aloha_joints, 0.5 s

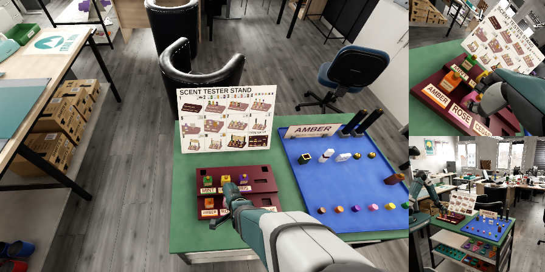R joints -90 31 129 -18 0, 42 482 64, 0 3 -100, 0 100 3, 17, tips 15 31 124, 22 63 125, 4 63 125. Torso joints 692. Base. Head 87 53. Camera -56 248 776, 3 61 -80, 100 -5 0
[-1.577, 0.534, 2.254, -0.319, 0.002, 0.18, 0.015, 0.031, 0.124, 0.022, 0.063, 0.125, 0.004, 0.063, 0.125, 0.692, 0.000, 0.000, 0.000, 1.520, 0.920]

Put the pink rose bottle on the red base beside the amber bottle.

[-1.577, 0.521, 2.257, -0.310, 0.002, 0.28, 0.015, 0.025, 0.124, 0.022, 0.069, 0.125, 0.004, 0.069, 0.125, 0.692, 0.000, 0.000, 0.000, 1.520, 0.920]
